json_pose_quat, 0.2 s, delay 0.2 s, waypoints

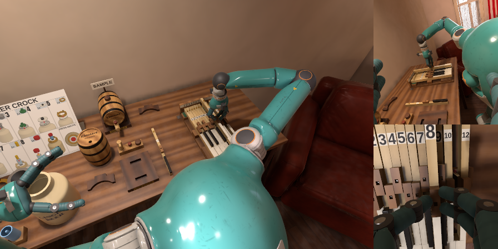R 351 -373 114, 4 -8 -100, -28 -96 7, 7, tips 0 -13 145, 12 12 147, -12 12 146. L 279 273 393, -8 -99 -7, -93 10 -35, 126, tips 0 75 145, 12 -74 147, -12 -74 147. Base. Camera -116 203 893, 51 -42 -75, -64 -77 0
{"right": {"position": [0.351, -0.373, 0.114], "rotation": [0.037, 0.989, -0.139, 0.024], "gripper": 0.007, "thumb": [0.000, -0.013, 0.145], "index": [0.012, 0.012, 0.147], "middle": [-0.012, 0.012, 0.146]}, "left": {"position": [0.279, 0.273, 0.393], "rotation": [0.409, 0.393, -0.617, 0.546], "gripper": 0.126, "thumb": [0.000, 0.075, 0.145], "index": [0.012, -0.074, 0.147], "middle": [-0.012, -0.074, 0.147]}, "base": [0.000, 0.000, 0.000]}

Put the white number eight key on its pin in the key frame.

{"right": {"position": [0.351, -0.373, 0.100], "rotation": [0.038, 0.989, -0.138, 0.026], "gripper": 0.000, "thumb": [0.000, -0.001, 0.140], "index": [0.012, 0.002, 0.143], "middle": [-0.012, 0.004, 0.143]}}
